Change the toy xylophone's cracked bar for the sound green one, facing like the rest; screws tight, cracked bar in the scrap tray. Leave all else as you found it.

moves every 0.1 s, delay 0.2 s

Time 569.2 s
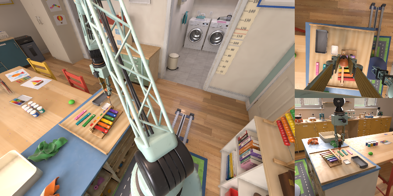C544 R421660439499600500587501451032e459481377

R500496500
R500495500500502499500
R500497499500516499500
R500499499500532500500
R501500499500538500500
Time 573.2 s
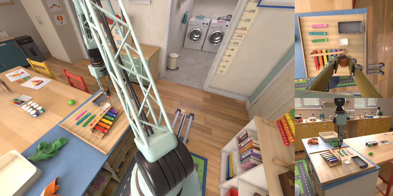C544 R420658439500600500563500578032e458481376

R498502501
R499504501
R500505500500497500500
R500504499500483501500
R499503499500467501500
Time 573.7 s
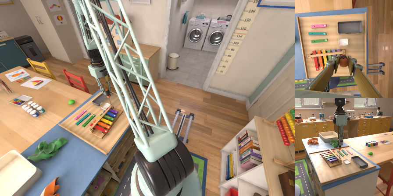C544 R419659439500600500562500579032e457482377

R499502499500460500500
R499502499500459500500
R499502498500459500500
R500502498500460500500
R500502498500460500500
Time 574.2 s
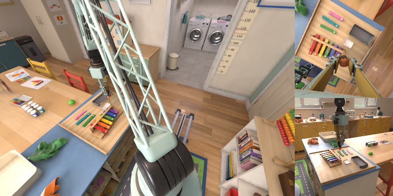C544 R419660439500600500504500600032e457482377

R500502499500460500500
R500502499499460500500
R500502499500461500500
R501502499500461500500
R501502499500460500500
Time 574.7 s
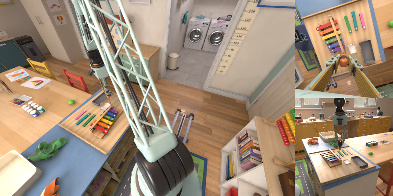C544 R419660438500600500434500575032e457482376

R501502499500460500500
R501502499500460500500
R501502499500461500500
R500502500500461500500
R501502500500460500500
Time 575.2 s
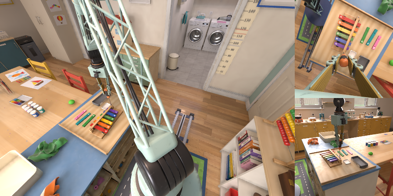C544 R419660437500600500400500502032e458481376

R501502500500460500500
R501502501500461500500
R501502501500461500500
R501502500500460501500
R501502500500460501500
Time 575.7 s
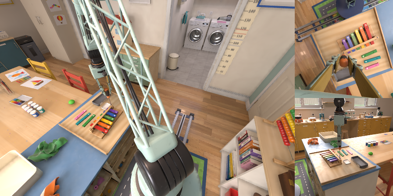C544 R420660437500600500425500433032e458482376

R500502501500461500500
R500502501500461500500
R500502501500460500500
R501502501500460501500
R500502501500461501500
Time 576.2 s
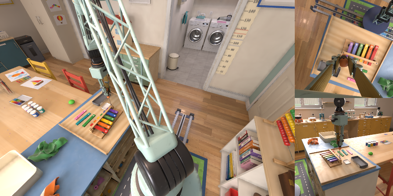C544 R420660438501600500484500401032e458482376

R500502501500461500500
R500502501500460500500
R500502501500460500500
R500502501500463500500
R500502500500469500500
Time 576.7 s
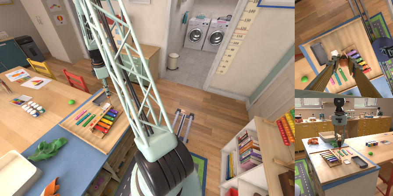C544 R420660438500600500562500421032e458482377

R500502501500477500500
R500502500500485500500
R500502500500492500500
hold
R500502500500499500500
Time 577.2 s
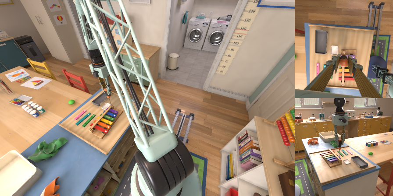C544 R420660439500600500587500450032e458482377

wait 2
R500500500
R500498500
R500496500
R500495500500503500500
R500497500500517500500
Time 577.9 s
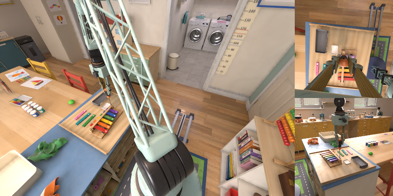C544 R420659438500600500587500451032e458481376

R500499499500531500500
R500500499500538500500
R500500499500539500500
R500500500500538500500
R500499499500538500500
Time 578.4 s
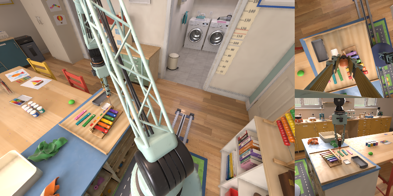C544 R420658438500600500555500416032e459481376

R500499499500539500500
R500500499500539500500
R500500500500539500500
R500500500500538500500
R499500499500538500500
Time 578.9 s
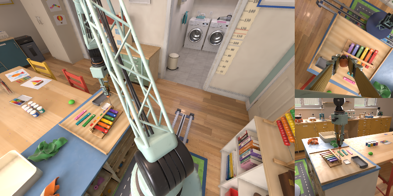C544 R420658438500600500476500403032e459480376

R499500499500539500500
R499499500500539500500
R499499500500539500500
R499500500499539500500
R499500500500539500500
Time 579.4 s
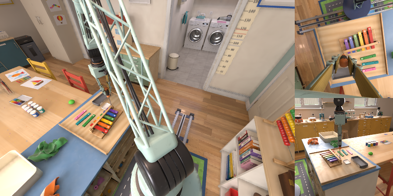C544 R420658438500600500417500445032e458480375

R500500500500539500500
R499500500500539500500
R499500500500539501500
R499500500500539500500
R500499500500539500500
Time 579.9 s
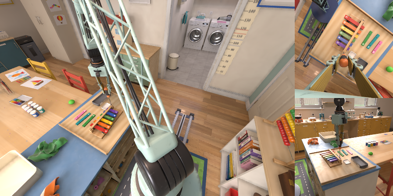C544 R419658438500600500401500517032e458481376

R499500501500539500500
R500500501500539500500
R500500501500539500500
R500500501500539500500
R500500501500538500500
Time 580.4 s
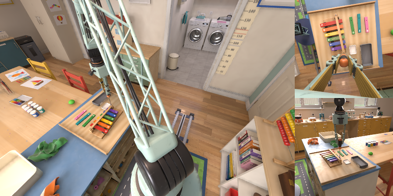C544 R419658438500600500434500575032e458481376

R500500501500539500500
R500500500500539500500
R500499500501539500500
R501500501501539500500
R501500501500537500500
